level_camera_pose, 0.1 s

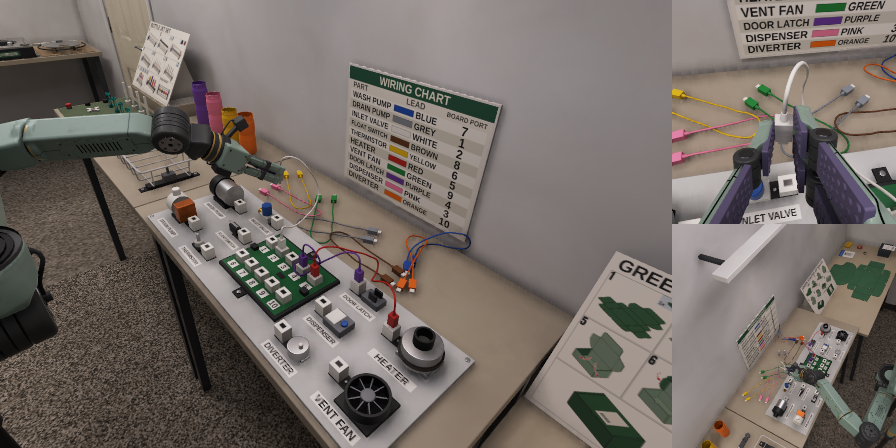R -138 425 830, 70 56 44, 53 -1 -85, 15. Base. Camera 1450, 2 57 82, 100 -3 0
R465606458570556544553499415015 B500500500

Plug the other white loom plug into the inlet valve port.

R464607456569553549558500418000
